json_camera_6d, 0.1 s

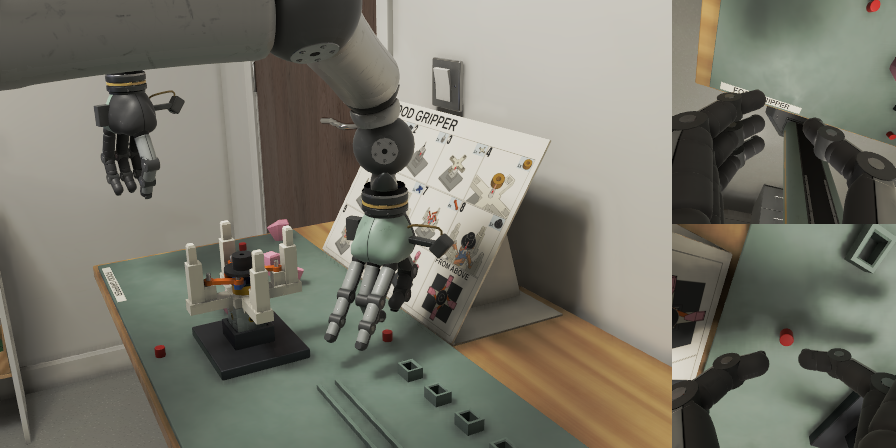R 69 123 985, 4 95 32, -55 29 -78, 22, tips 0 -21 129, 23 103 129, 0 19 131, -23 101 130. L -314 -63 1162, 3 95 31, 65 22 -72, 33, tips 0 26 145, 23 -24 147, 0 -24 147, -23 -24 147. Base. Camera 479, -4 -95 -32
{"right": {"position": [0.069, 0.123, 0.985], "rotation": [0.831, 0.142, -0.538, -0.554, 0.286, -0.782], "gripper": 0.022, "thumb": [0.000, -0.021, 0.129], "index": [0.023, 0.103, 0.129], "middle": [0.000, 0.019, 0.131], "ring": [-0.023, 0.101, 0.130]}, "left": {"position": [-0.314, -0.063, 1.162], "rotation": [0.755, -0.227, 0.615, 0.655, 0.220, -0.723], "gripper": 0.033, "thumb": [0.000, 0.026, 0.145], "index": [0.023, -0.024, 0.147], "middle": [0.000, -0.024, 0.147], "ring": [-0.023, -0.024, 0.147]}, "base": [0.000, 0.000, 0.000]}

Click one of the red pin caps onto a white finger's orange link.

{"right": {"position": [0.070, 0.123, 0.984], "rotation": [0.831, 0.141, -0.538, -0.555, 0.286, -0.782], "gripper": 0.022, "thumb": [0.000, -0.021, 0.129], "index": [0.023, 0.103, 0.129], "middle": [0.000, 0.019, 0.131], "ring": [-0.023, 0.103, 0.130]}, "left": {"position": [-0.312, -0.063, 1.161], "rotation": [0.755, -0.227, 0.615, 0.655, 0.220, -0.723], "gripper": 0.033, "thumb": [0.000, 0.026, 0.145], "index": [0.023, -0.024, 0.147], "middle": [0.000, -0.024, 0.147], "ring": [-0.023, -0.024, 0.147]}, "base": [0.000, 0.000, 0.000]}
